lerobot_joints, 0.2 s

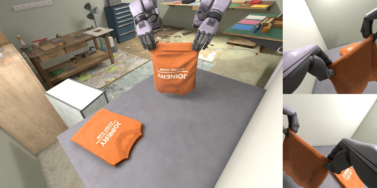R joints 38 -11 89 13 -83 -4, 663 -103 406, 8 32 -94, 95 26 17, 5, tips 17 32 125, 21 51 126, 5 51 126, -11 48 122, -28 48 110. L joints 38 -11 89 13 -82 -4, 664 107 404, 9 -31 -95, -95 25 -17, 6, tips 14 -31 125, 21 -52 126, 5 -51 128, -11 -49 123, -28 -48 109. Torso joints 675. Base. Camera 1392 33 696, -73 -24 -64, -23 97 -10
{"right_j1.pos": 37.9, "right_j2.pos": -11.1, "right_j3.pos": 88.5, "right_j4.pos": 13.4, "right_j5.pos": -82.8, "right_j6.pos": -3.8, "right_grip.pos": 5, "right_thumb_x.pos": 17.1, "right_thumb_y.pos": 31.7, "right_thumb_z.pos": 125.2, "right_index_x.pos": 20.7, "right_index_y.pos": 51.2, "right_index_z.pos": 125.8, "right_middle_x.pos": 5.0, "right_middle_y.pos": 51.3, "right_middle_z.pos": 126.4, "right_ring_x.pos": -10.8, "right_ring_y.pos": 47.7, "right_ring_z.pos": 121.9, "right_little_x.pos": -28.3, "right_little_y.pos": 48.5, "right_little_z.pos": 109.7, "left_j1.pos": 37.5, "left_j2.pos": -10.9, "left_j3.pos": 88.6, "left_j4.pos": 12.9, "left_j5.pos": -82.1, "left_j6.pos": -4.0, "left_grip.pos": 6, "left_thumb_x.pos": 13.9, "left_thumb_y.pos": -30.9, "left_thumb_z.pos": 124.9, "left_index_x.pos": 20.8, "left_index_y.pos": -52.2, "left_index_z.pos": 126.2, "left_middle_x.pos": 5.0, "left_middle_y.pos": -51.5, "left_middle_z.pos": 127.8, "left_ring_x.pos": -10.9, "left_ring_y.pos": -49.3, "left_ring_z.pos": 122.5, "left_little_x.pos": -28.3, "left_little_y.pos": -48.0, "left_little_z.pos": 109.5, "t1.pos": 675.2, "forward.pos": 0.0, "left.pos": 0.0, "turn_left.pos": 0.0}

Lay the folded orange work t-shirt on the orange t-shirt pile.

{"right_j1.pos": 38.0, "right_j2.pos": -11.0, "right_j3.pos": 88.5, "right_j4.pos": 13.6, "right_j5.pos": -82.7, "right_j6.pos": -3.8, "right_grip.pos": 0, "right_thumb_x.pos": 18.7, "right_thumb_y.pos": 64.6, "right_thumb_z.pos": 111.9, "right_index_x.pos": 18.8, "right_index_y.pos": 32.2, "right_index_z.pos": 117.8, "right_middle_x.pos": 5.0, "right_middle_y.pos": 41.0, "right_middle_z.pos": 121.1, "right_ring_x.pos": -10.3, "right_ring_y.pos": 46.9, "right_ring_z.pos": 121.1, "right_little_x.pos": -28.6, "right_little_y.pos": 48.4, "right_little_z.pos": 109.7, "left_j1.pos": 37.7, "left_j2.pos": -10.9, "left_j3.pos": 88.5, "left_j4.pos": 12.8, "left_j5.pos": -82.2, "left_j6.pos": -4.0, "left_grip.pos": 0, "left_thumb_x.pos": 18.7, "left_thumb_y.pos": -64.1, "left_thumb_z.pos": 111.4, "left_index_x.pos": 18.8, "left_index_y.pos": -31.9, "left_index_z.pos": 117.0, "left_middle_x.pos": 5.0, "left_middle_y.pos": -39.4, "left_middle_z.pos": 120.5, "left_ring_x.pos": -11.2, "left_ring_y.pos": -46.5, "left_ring_z.pos": 121.3, "left_little_x.pos": -28.3, "left_little_y.pos": -47.9, "left_little_z.pos": 109.4, "t1.pos": 675.2, "forward.pos": 13.1, "left.pos": -63.9, "turn_left.pos": 3.9}
